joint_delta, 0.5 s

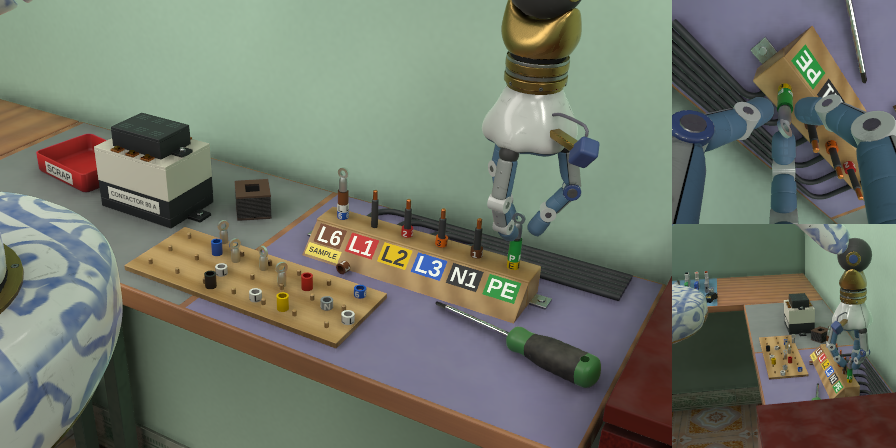R joints 25 57 9 73 -10 51 -133, 600 -195 805, 0 0 -100, -49 87 0, 19, tips 0 -17 147, 15 9 147, -15 9 147. Torso joints 519. Base. Camera -151 -544 1243, 69 54 -48, 62 -78 1

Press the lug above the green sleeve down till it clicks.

R484483474496530522611499t500501500i500500500m500500500 B500500500
